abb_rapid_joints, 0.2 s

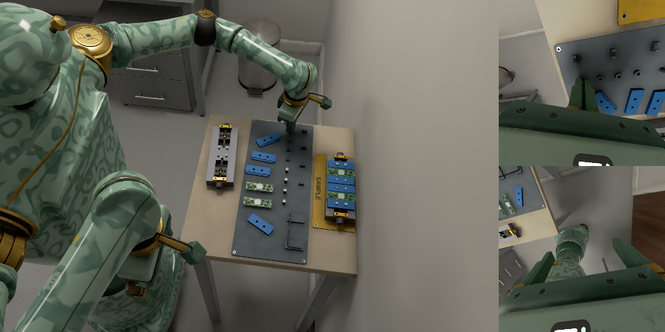R joints 136 54 -95 125 -99 120 -148, 348 -212 1155, 0 0 -100, 0 -100 0, 110. L joints 80 48 -78 77 110 -104 40, 557 342 879, 0 1 -100, -37 -93 -1, 3. Torso joints 307. Base. Camera 525 -419 1804, -6 55 -83, 99 13 1
T_ROB_R: MoveAbsJ [136.0,53.6,-95.5,125.2,-98.5,120.3,-148.4], vmax, fine, tool0;
T_ROB_R: g_MoveTo 110.0;
T_ROB_L: MoveAbsJ [79.6,47.7,-77.8,77.5,110.3,-103.8,39.6], vmax, fine, tool0;
T_ROB_L: g_MoveTo 3.4;
Set_torso [306.6];
Set_base [0.0,0.0,0.0];

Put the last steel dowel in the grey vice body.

T_ROB_L: MoveAbsJ [80.5,48.0,-77.8,78.1,111.3,-105.0,40.4], vmax, fine, tool0;
T_ROB_L: g_MoveTo 0.4;
Set_base [-0.1,0.0,0.0];
